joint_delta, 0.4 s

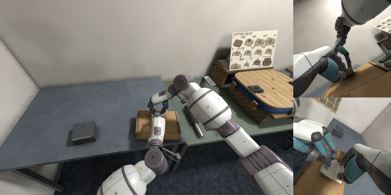R joints 54 26 -42 92 72 -81 -46, 661 -20 128, 0 0 -100, 2 100 0, 25, tips 22 35 153, 29 81 155, 6 81 155. L joints 15 16 -47 116 -64 -57 70, 589 -22 133, 77 4 -64, -64 -5 -77, 0, tips 22 -48 153, 34 -64 154, 9 -65 154. Torso joints 539. Base. Head 5 44. Camera 149 7 741, 72 6 -69, 9 -100 0

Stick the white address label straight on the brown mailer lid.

R489498497489495514485500t500500500i500500500m500500500 Lt500494498i499504498m500505498 B500500500
